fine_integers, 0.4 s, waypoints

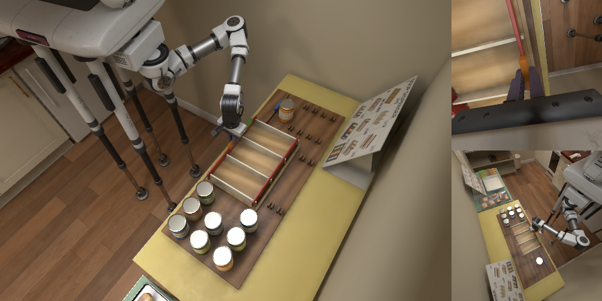R 582 -54 103, 0 0 -100, -98 19 0, 11. Base. Camera 905 -682 1093, -28 48 -83, 91 42 -6
58173,-5437,10323,20048,-24187,-91,1055,0,0,0

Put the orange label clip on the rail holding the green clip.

58168,-5439,10296,20077,-24251,-15,2355,-9,-34,-2
